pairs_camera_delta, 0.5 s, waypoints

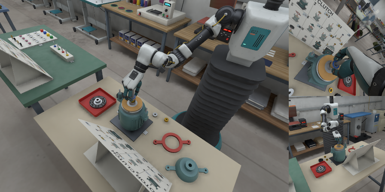R -58 1 748, -8 69 71, -64 51 -57, 29, tips 14 26 124, 24 69 125, 6 70 125, -10 43 56, -22 41 51. Base. Camera 770, 8 -70 -71

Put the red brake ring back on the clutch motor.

position x=+3 y=-28 z=-29 rotation rx=-0.1 ry=+0.4 rz=+0.3 grip=+10 thumb thumb_x=+1 thumb_y=-6 thumb_z=+0 index index_x=+0 index_y=+5 index_z=+0 middle middle_x=+0 middle_y=+3 middle_z=+0 ring ring_x=+0 ring_y=-1 ring_z=+3 little little_x=+0 little_y=-1 little_z=+3 | base forward=+0 left=+1 turn_left=+0.0
